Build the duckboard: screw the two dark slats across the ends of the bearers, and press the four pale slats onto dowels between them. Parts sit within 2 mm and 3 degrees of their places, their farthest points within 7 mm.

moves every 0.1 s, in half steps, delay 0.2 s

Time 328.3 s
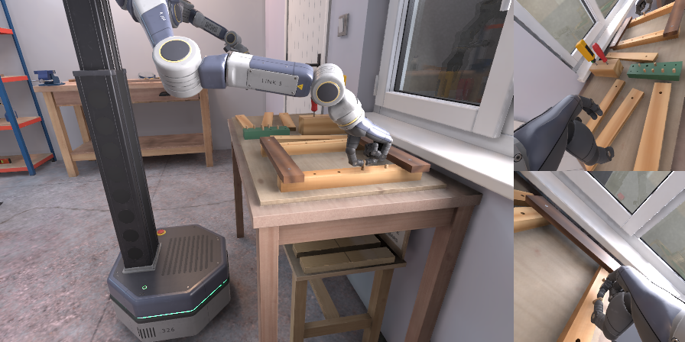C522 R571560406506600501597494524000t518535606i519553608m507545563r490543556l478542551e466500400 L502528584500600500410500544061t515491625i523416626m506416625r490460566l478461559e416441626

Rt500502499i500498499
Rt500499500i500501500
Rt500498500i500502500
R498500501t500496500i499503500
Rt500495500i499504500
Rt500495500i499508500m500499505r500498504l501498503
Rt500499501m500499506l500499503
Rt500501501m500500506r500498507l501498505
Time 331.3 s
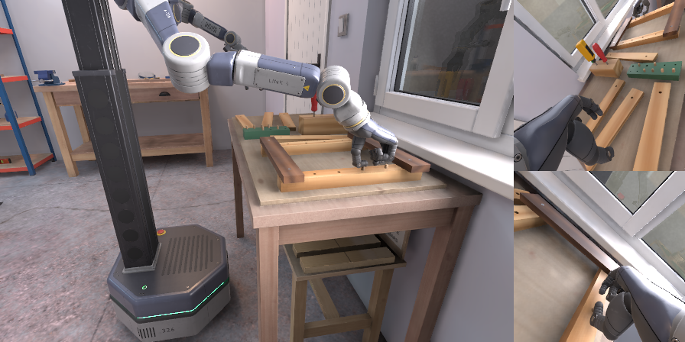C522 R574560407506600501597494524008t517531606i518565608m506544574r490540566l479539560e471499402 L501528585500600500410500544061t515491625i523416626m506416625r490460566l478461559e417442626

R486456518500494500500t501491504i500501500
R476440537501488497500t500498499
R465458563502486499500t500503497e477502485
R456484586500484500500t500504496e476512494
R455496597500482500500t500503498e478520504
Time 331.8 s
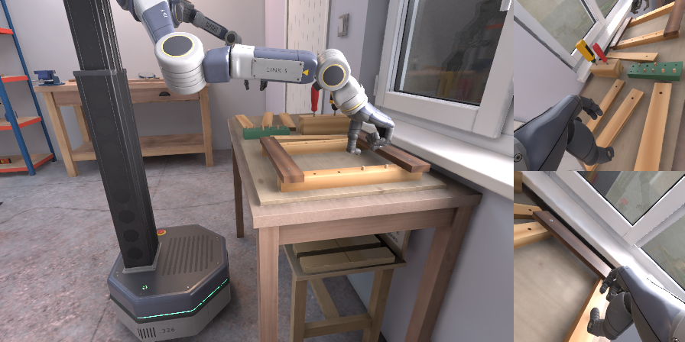C522 R570551415506600502595494531016t517524609i517566608m506544574r490540566l479539560e466499398 L502528584500600500410500544061t515491625i523416626m506416625r490460566l478461559e416441626

R455498597500484500500t500502499e482520509
R456498595500484500500e487518510
R454498596501482502500e492518512
R454498596501482502500e497516514
R454496596500484500500e500514515
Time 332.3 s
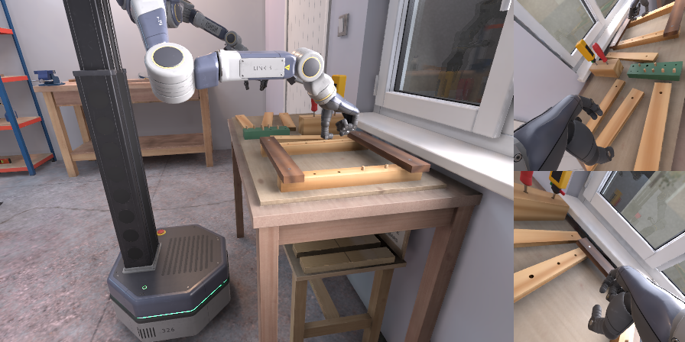C522 R558550442505600502589494546013t518527607i517566608m506544574r490540566l479539560e461504400 L502528584500600500410500544061t515491625i523416626m506416625r490460566l478461559e416441626

R454498596500484500500e503514518
R456498595502484499500e508514520
R456498595502484499500e511512522
R454498596500482500500
R454498596501482502500
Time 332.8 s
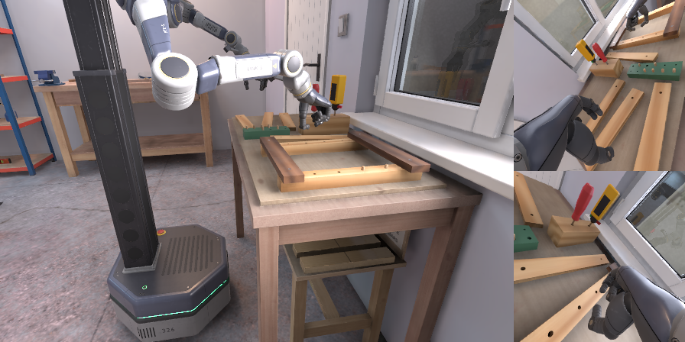C522 R546550469505600504580494559013t518527607i517566608m506544574r490540566l479539560e461508405 L502528584500600500410500544061t515491625i523416626m506416625r490460566l478461559e416441626

R453498594501484502500
R453498594500484500500
R454498596500484500500e530502533
R456496595502484499500e535498535
R456500590502484499500
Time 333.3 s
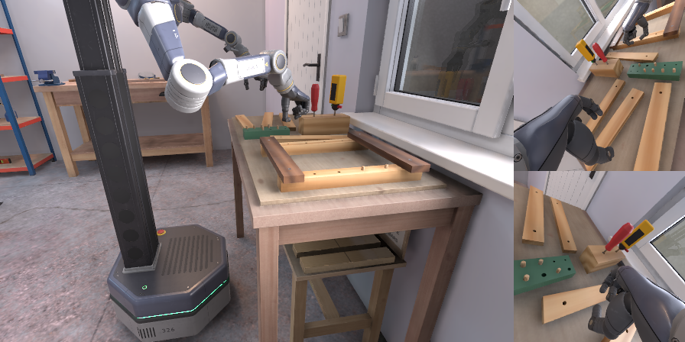C522 R534549497504600504570495572013t518527607i517566608m506544574r490540566l479539560e468511414 L502528584500600500410500544061t515491625i523416626m506416625r490460566l478461559e416441626

R463514575500486500500
R473528556500488500500
R484538530502490499500
R493538509502494499500
R497522499
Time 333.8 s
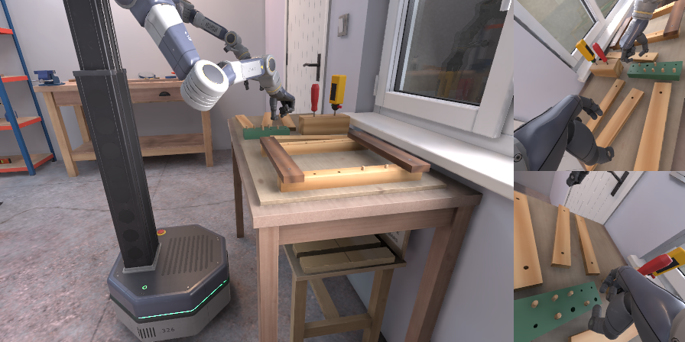C522 R526556516504600505559494580013t518527607i517566608m506544574r490540566l479539560e473512423 L502528584500600500410500544061t515491625i523416626m506416625r490460566l478461559e416441626

hold
hold
hold
R499500498
hold
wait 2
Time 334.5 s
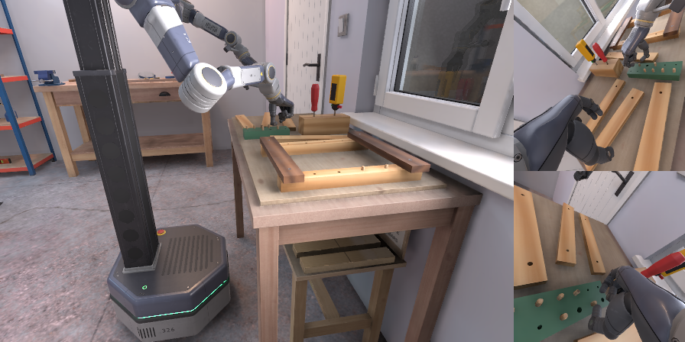C522 R526558516504600505559494580013t518527607i517566608m506544574r490540566l479539560e472513423 L502528584500600500410500544061t515491625i523416626m506416625r490460566l478461559e416441626

hold
hold
R499498496
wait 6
R497510499t500504500i500495500
R497520499
R497520499t500504500i501495500
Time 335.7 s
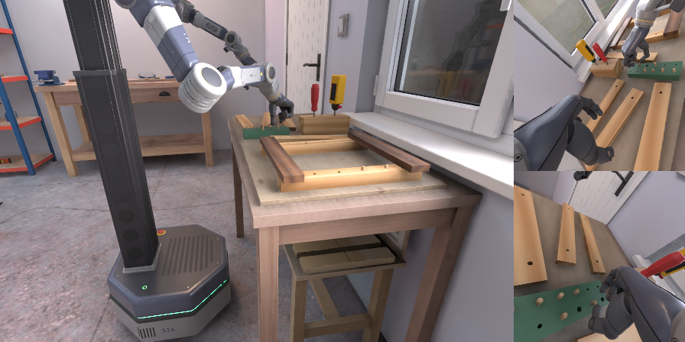C522 R526560515504600505559494580010t518529607i518564608m506544574r490540566l479539560e471513423 L502528584500600500410500544061t515491625i523416626m506416625r490460566l478461559e416441626

R497516499t500503500i501495500
R497508499i501495500
Rt500502500i500495500
Rt500503500i500495500
Rt500503500i500495500
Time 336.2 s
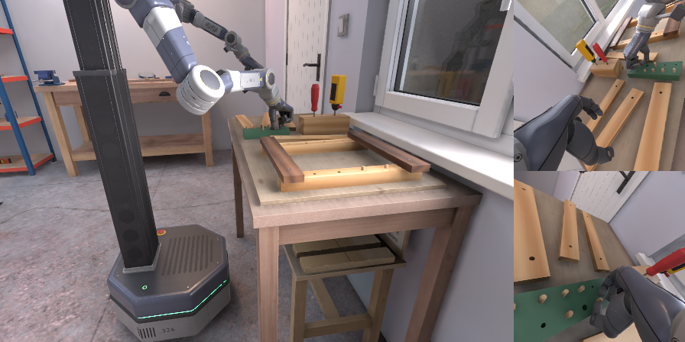C522 R525563516504600505559494580002t518533607i519557608m506544574r490540566l479539560e470514424 L502528584500600500410500544061t515491625i523416626m506416625r490460566l478461559e416441626

Rt500503499i501495499
Rt500500499i500498499
Rt501503497i501496497m500500498r500500498l500501498
R499496498t501506496i501494496m500500497r500500497l501500497
R499478498t501507496i501494496m500500497r500500497l501500497e513490495
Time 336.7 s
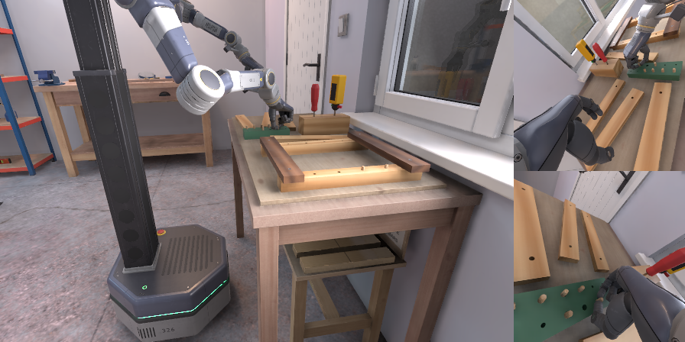C522 R526562516504600505559494580000t517534606i519554608m506544574r490540565l479539559e470514424 L502528584500600500410500544061t515491625i523416626m506416625r490460566l478461559e416441626

R499458496t501508496i502493496m500500497r500500497l501500497
R500444494t500507497i501494497m500500497r500500497
R502438484500502500500t500504498i500496498m500500497r500500497l500500498
R510450455500506500500t500503499i499497499m500500497r500500497l500500498
R519468428500508500500m500500497r500501498l500501498e483488457
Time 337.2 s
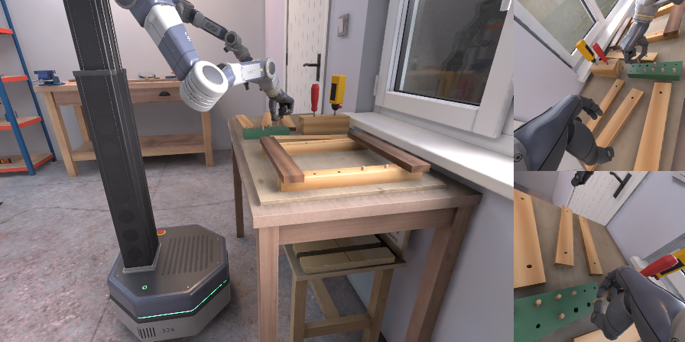C522 R526550513504600505560494580000t517535606i519553608m506544568r490540560l479539555e473511421 L502528584500600500410500544061t515491625i523416626m506416625r490460566l478461559e416441626

R524486409500508500500m500500497e473490448
R527494399500508500500l500501499
R526498397501508502500t501504498r499501499l500501499
R526498397500508500500i501496498m500501500
R528500397500508500500t501505498m500501500r500501499e467484459
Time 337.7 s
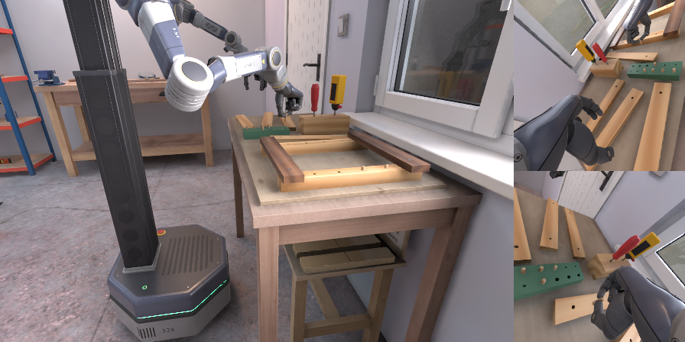C522 R533547489504600505566494575000t517535606i519553608m506544565r490541558l479541553e464509408 L502528584500600500410500544061t515491625i523416626m506416625r490460566l478461559e416442626

R528500397500508500500m500501499r500501499e474480461
R528500397498508501500l500500499
R526498397498508501500i501495497r500501499
R528498397500508500500m500500499
R527498399500508500500r500501499l500501499
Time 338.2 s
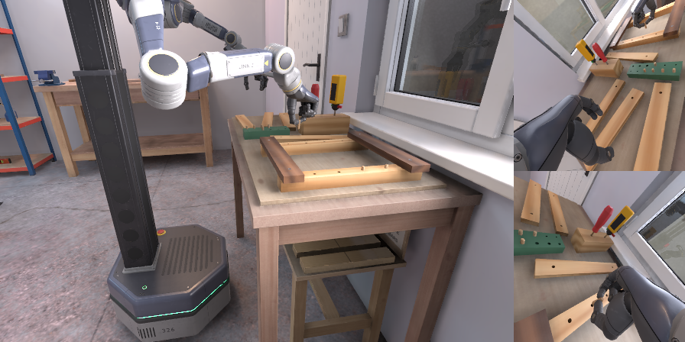C522 R541547458504600504572494569000t518535606i519553608m506545564r490542557l478541552e455506398 L502528584500600500410500544061t515491625i523416626m506416625r490460566l478461559e416441626

R527498399500510500500e492482480
R528498397500510500500t501506498e496480480
R528498397498508501500e500482485
R527500399498508501500e506482487
R526500402500508500500e508482488
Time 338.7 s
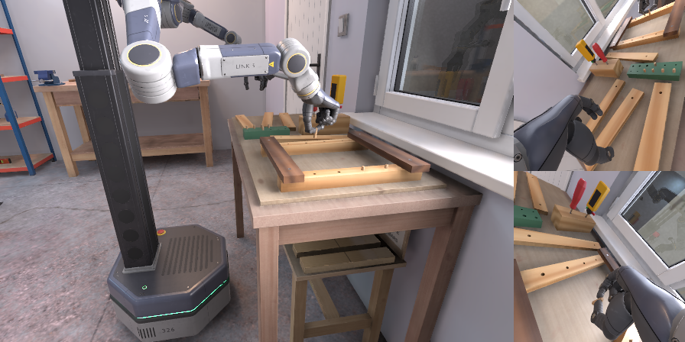C522 R549546429504600504578494563000t518535607i520553608m506545563r490543556l478542551e452501393 L502528584500600500410500544061t515491625i523416626m506416625r490460566l478461559e416441626

R525498404499508498500e512482491
R522502418499508498500e515484494
R517510433500506500500
R510526455500504500500
R507538474500504500500
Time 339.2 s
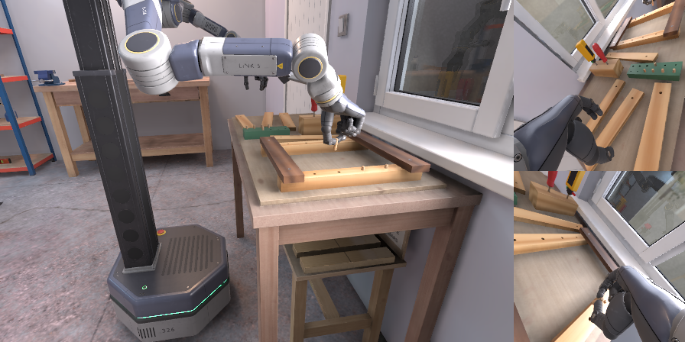C522 R554548407505600504582494558000t518535607i520553608m506545563r490543556l478542551e455497391 L502528584500600500410500544061t515491625i523416626m506416625r490460566l478461559e416441626

R501538487
R499530496497502499500
R498516501
hold
R498500501
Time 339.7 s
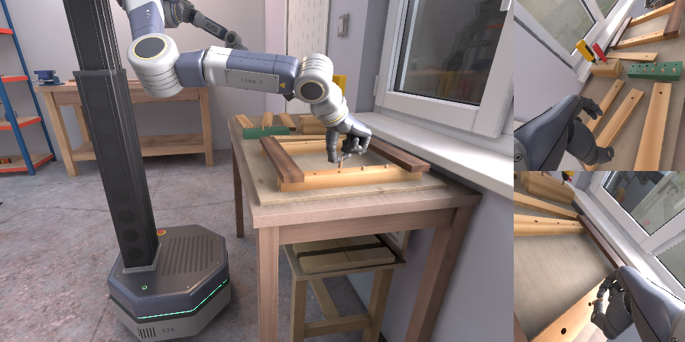C522 R555556403505600503583494556000t518535607i520553608m506545563r490543556l478542551e457499394 L502528584500600500410500544061t515491625i523416626m506416625r490460566l478461559e416441626

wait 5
R496498501
hold
R498498501
hold
hold
hold
hold
